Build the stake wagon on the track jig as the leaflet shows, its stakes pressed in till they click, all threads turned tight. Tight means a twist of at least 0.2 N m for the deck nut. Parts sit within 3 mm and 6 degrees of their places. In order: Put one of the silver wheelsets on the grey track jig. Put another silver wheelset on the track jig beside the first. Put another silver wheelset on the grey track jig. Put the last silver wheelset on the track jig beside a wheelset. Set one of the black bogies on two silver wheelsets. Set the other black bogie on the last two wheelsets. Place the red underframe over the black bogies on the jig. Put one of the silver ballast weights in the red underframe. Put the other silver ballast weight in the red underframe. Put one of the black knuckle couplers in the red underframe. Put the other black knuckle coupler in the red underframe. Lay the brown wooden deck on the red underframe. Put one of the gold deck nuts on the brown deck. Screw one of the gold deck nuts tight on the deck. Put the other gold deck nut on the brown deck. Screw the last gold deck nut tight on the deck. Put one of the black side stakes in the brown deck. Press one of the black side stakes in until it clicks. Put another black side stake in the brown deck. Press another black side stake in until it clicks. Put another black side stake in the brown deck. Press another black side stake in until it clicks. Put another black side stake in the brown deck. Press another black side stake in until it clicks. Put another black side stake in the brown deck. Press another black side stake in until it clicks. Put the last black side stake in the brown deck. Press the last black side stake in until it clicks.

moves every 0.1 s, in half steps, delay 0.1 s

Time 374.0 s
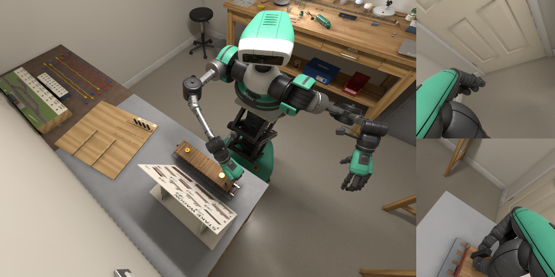C556 R523718342499600502575502434004t516531625i516555627m507545562r490543556l478542551e473666433 L634699333500600500525500597096t515512623i521394624m504394625r487393622l472396602e670702417

Rt499498499i499507499m500500505r500497504l500499503
Rt500501500i500505500m500499507r500498506l500499503
Rt500503500i500501500m500500504r500500504l501498504
R500496500t500503500r500500503
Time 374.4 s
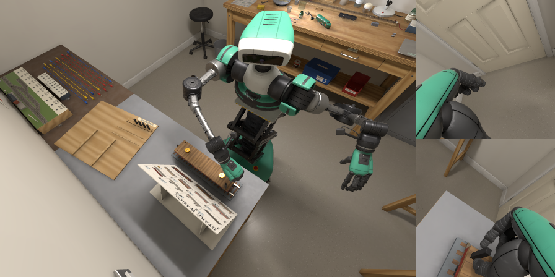C556 R523718342499600502575502434009t515529624i515562626m507545568r490540560l478541554e473666433 L634699333500600500525500597096t515512623i521394624m504394625r487393622l472396602e670702417

R500486500m499500502r500500502l501499503
R500474500498498499500r500500502
R499460502497496498500m500500502r500500502l500500502
R498460503497496498500m500500502r500500502e495482507
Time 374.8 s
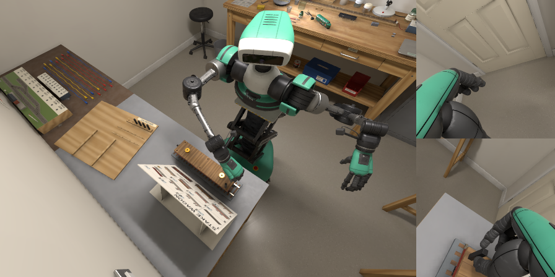C556 R523715342500600502576501435006t515532624i516562626m506544571r490540565l479539558e473665433 L634699333500600500525500597096t515512623i521394624m504394625r487393622l472396602e670702417

R498470503497496498500m500500502
R498486503
R499496502498498499500m500500501
Rm500499501
